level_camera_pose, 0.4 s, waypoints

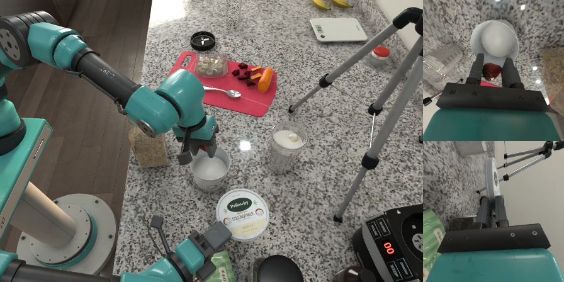R 22 607 189, 75 11 66, 8 -99 7, 11. L -18 623 413, 25 96 -10, -91 26 31, 37. Camera 782, 0 82 57, 100 0 0
R506652297575511566508401507011 L495656353525596490409526531037

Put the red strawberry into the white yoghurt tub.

R506652297575511566508401507000 L497663352524597490409526531035
